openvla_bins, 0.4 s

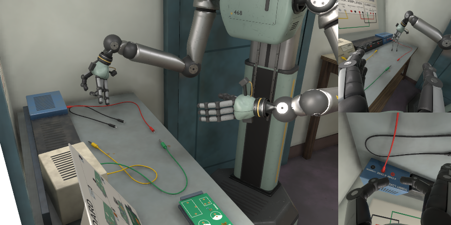R -345 -85 1448, -49 85 20, 72 52 -46, 22, tips 0 -20 129, 23 101 131, 0 19 131, -23 103 129. L 145 -29 1124, -84 -8 54, 53 -38 76, 126, tips 0 76 145, 23 -74 147, 0 -74 147, -23 -74 147. Base. Camera 691, 0 -89 -45

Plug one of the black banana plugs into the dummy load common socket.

156 134 109 173 55 112 43 128 128 128 128 128 128 128 128 128 128 128 128 128 128 128 128 128 128 255 128 128 128 128 128 128 128 128 128 128 128 128 128 128 128
